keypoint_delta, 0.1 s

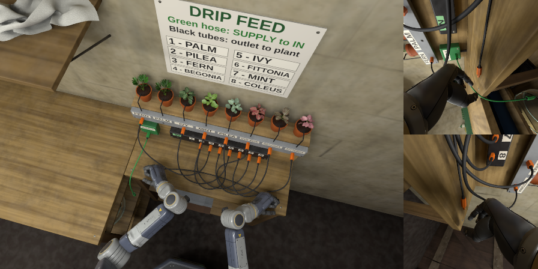R 304 1172 149, 75 61 -26, 35 -4 93, 10, tips 15 29 125, 16 64 126, 6 44 74, -10 40 66, -22 39 59. L -231 1165 283, -79 61 10, -11 3 -99, 11, tips 15 -29 125, 15 -65 126, 6 -44 74, -10 -40 66, -22 -39 60. Base. Camera 1985, 1 93 38, 100 -1 0

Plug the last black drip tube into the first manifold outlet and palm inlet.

R493501525494501491499501499t500500500i499501500m500500500r500500500l500500501 L510506517501501492500500501t500500500i500499500m500500499r500500500l500500500 B500500500
